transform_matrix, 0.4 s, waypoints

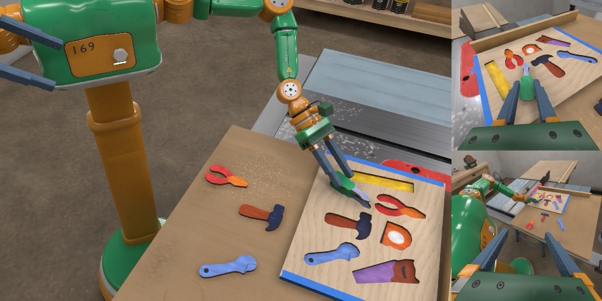R 269 -84 381, 9 82 -56, 94 -26 -24, 80. L 428 446 61, 76 29 -58, 36 -93 0, 30. Camera 921 -17 768, -66 25 -71, 34 94 0
right matrix: 0.342 0.935 0.090 0.269 0.506 -0.264 0.821 -0.084 0.792 -0.236 -0.563 0.381; gripper: 0.080
left matrix: 0.542 0.356 0.761 0.428 0.208 -0.935 0.289 0.446 0.814 0.002 -0.580 0.061; gripper: 0.030

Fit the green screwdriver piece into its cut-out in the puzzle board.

right matrix: 0.341 0.936 0.089 0.269 0.505 -0.263 0.822 -0.085 0.793 -0.236 -0.562 0.380
left matrix: 0.540 0.358 0.762 0.432 0.207 -0.934 0.292 0.451 0.816 0.000 -0.578 0.059; gripper: 0.020
